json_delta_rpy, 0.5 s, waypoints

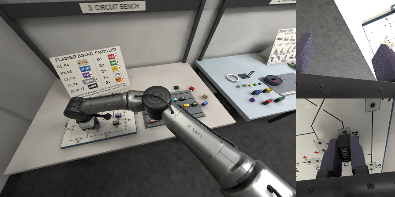R 550 139 39, 0 0 -100, -98 22 0, 17. L 526 452 264, 0 0 -100, 64 -77 0, 94. Base. Head -25 52. Camera 228 -32 557, 56 -26 -79, -42 -91 0

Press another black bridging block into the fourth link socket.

{"right": {"position": {"x": 0.0, "y": 0.0, "z": -14.0}, "grip": 0.00}, "left": {"position": {"x": 0.6, "y": 0.2, "z": -0.1}}, "base": {"forward": -0.4, "left": 0.2, "turn_left": 0.0}}
